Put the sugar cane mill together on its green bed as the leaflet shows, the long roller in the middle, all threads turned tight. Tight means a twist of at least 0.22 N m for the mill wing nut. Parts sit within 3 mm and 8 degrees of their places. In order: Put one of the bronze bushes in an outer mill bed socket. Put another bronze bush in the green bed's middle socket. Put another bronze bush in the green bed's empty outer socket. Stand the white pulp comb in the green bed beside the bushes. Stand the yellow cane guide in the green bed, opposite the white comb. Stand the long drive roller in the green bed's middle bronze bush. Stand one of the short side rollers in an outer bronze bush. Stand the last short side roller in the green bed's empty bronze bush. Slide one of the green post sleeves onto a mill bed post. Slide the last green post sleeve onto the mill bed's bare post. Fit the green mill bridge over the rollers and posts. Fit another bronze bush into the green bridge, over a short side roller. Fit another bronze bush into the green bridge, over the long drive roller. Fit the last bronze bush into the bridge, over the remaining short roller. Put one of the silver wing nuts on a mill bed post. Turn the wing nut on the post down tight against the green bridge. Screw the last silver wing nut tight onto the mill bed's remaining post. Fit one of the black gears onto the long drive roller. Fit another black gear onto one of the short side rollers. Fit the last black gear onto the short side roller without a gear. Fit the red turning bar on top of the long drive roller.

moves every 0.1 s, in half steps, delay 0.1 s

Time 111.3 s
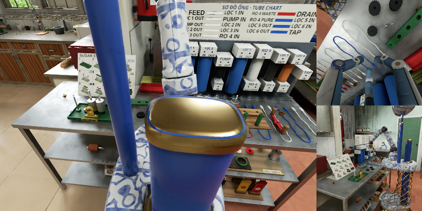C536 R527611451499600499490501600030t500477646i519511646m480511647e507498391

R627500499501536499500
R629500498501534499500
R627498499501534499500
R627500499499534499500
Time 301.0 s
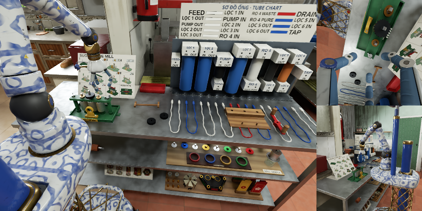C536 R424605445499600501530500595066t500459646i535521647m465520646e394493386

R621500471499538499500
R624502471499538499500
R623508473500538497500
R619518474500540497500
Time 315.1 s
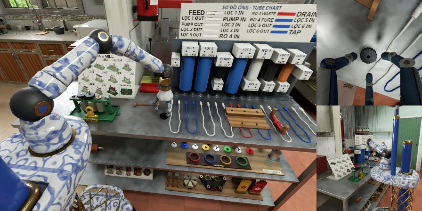C536 R508646443500600500599500488066t500459646i535520646m465520647e440542425

hold
hold
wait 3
R499506501
R497512500
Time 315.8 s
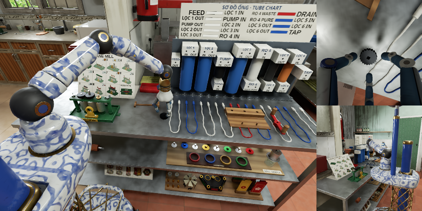C536 R508647443500600500599500488066t500459646i535520646m465520647e440543425

R497524500
R497534500500502500500e501526510
R497530500e503524508
R500516500
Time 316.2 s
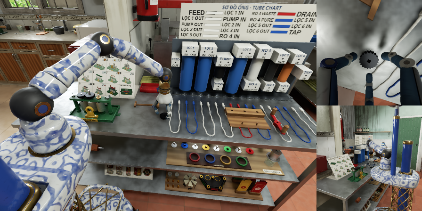C536 R507652443500600500599500487066t500459646i535520646m465520647e441546426

R501506499500500500500
hold
hold
Rt500502500i498499500m502499500
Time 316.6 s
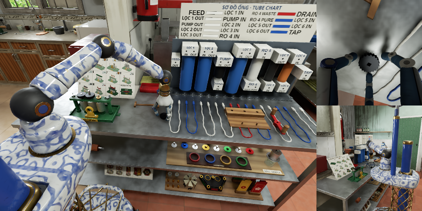C536 R507654443500600500599500487066t500459646i535520646m465520647e441548426

Rt500505500i496498500m504498500
Ri496498500
Rt500505500i496498500m504498500
Rt500505500i496498500m504497500
Rt500505500i496498500m504497500
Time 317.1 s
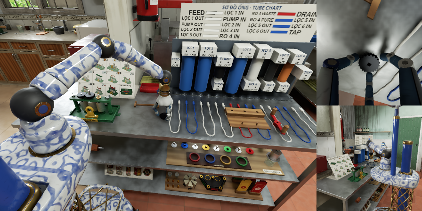C536 R507654443500600500599500487057t500464646i532518646m468518647e441548426

Rt500505500i496498500m504498500
Rt500504500i496498500m504498500
Rt500499500i496498500m504498500
Rt500499500i496498500m500500499
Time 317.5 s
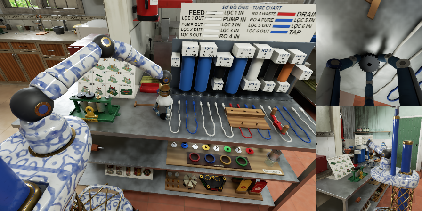C536 R507654443500600500599500487047t500470647i527516647m472516647e441548426

Rt500504499i497498499m504498499
Rt500510497i490494496m511494496
Rt500514495i485491493m517490493
Rt500514495i484490493m517490493
R500498500i484491493
R500488500
R499480499
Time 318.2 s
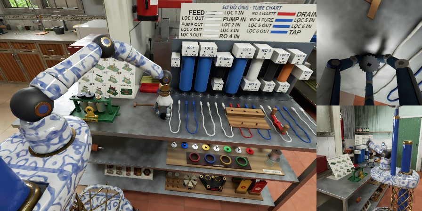C536 R507654443500600500599500487043t500471646i525515646m474515646e441548426

R499476499
R500476500
R500484500
hold
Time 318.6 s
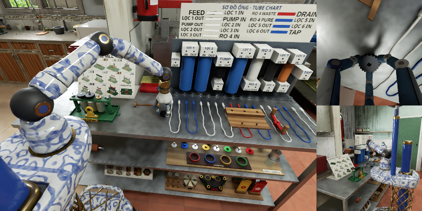C536 R507649443500600500599500487043t500471646i525515646m474515646e440545426

hold
R500498500
hold
R500494500
R500490500500496500500
R500476500500490500500
R497462500500484500500
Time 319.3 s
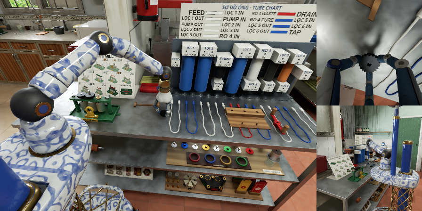C536 R507648443500600500599500488043t500471646i525515646m474515646e440544425

R492444500500472500500
R486428500499462501500
R476420502499452501500
R466422503500444500500
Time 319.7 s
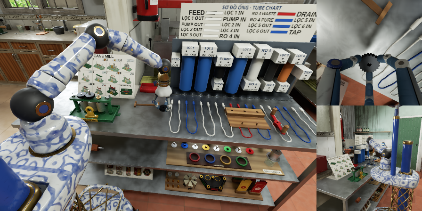C536 R505637443500600500600500508043t500471646i525515646m474515646e437535423

R455428503500438500500m517491493
R449436503499436501500e457444478
R442448505499436501500
R438458506499436501500
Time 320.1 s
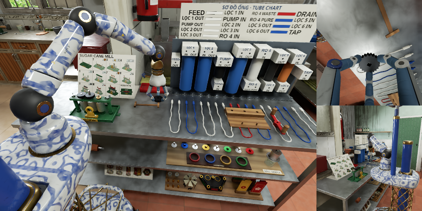C536 R496621444500600501586499551043t500471646i525515646m474515646e429521417

R434464505499434501500
R431470505497432500500
R429478506497432500500
R429482506499434501500
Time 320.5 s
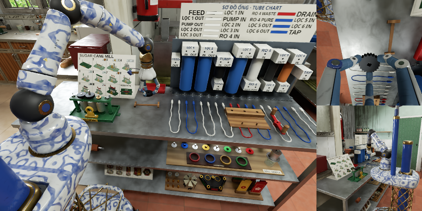C536 R482614444501600501551499586043t500471646i525515646m474515646e420511410

R431488505499434501500
R431492505499434501500i484492494
R429494506499434501500
R429496506499432501500
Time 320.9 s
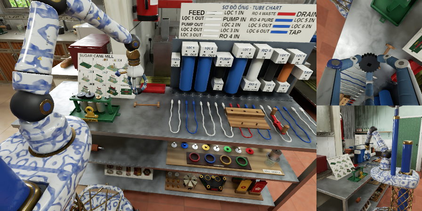C536 R467611445501600500502500600043t500471646i525515646m474516646e414503403

R429498506499434501500
R426498506499434501500
R426498506499434501500
R425498505500436500500e476486482
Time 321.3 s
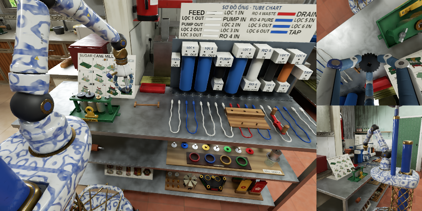C536 R451611446501600500453500588043t500471646i525515646m474516646e409499397

R421500506500436500500
R418500506499438501500
R418498506499440501500
R415500506499442501500
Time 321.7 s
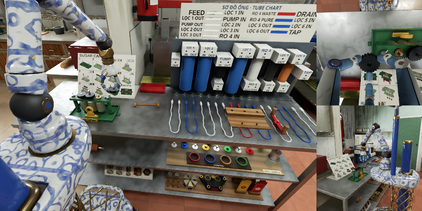C536 R434611448501600500417500556043t500471646i525515646m474516646e404496392

R417504505500450500500
R424508506500458500500
R445514505500468503500
R465520502500480503500
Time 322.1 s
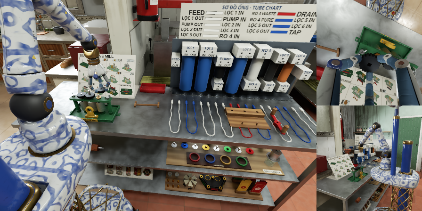C536 R416612449501600500402501520043t500471646i525515646m474516646e400495390

R483518500500490500500
R494510500
hold
hold
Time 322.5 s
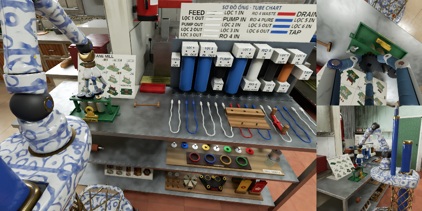C536 R411616449501600500400501510043t500471646i525515646m474516646e399496392

hold
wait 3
R500504500t500512496i483493494m518491493
R501508501
R501510501
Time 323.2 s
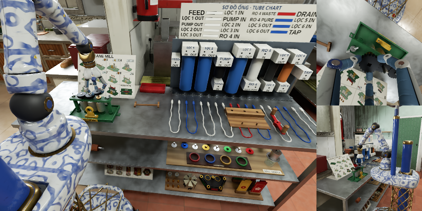C536 R411616449501600500400501510043t500471646i525515646m474516646e399496393

R500510500
R499510499
R500508500501502501500
R501510501500502503500
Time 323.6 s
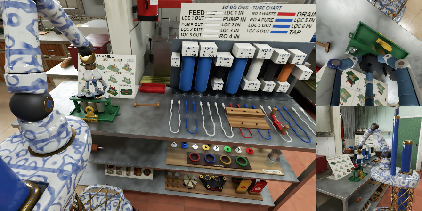C536 R411619449501600500400501510043t500472646i525516646m474516646e400497395

R500514500
R500514500499500501500
R500512500
R501506501501500501500
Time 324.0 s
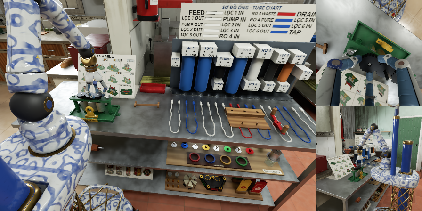C536 R411622449499600500401499511043t500472646i525516646m474516646e400498397

hold
R500500500
hold
Rt500509497i487494495m513493495
Rt500503499i495498499m505497499
Rt500499500i501500500m499500500
R500502500t500499500i501501500m499501500
Rt500498500i501501500m499501500
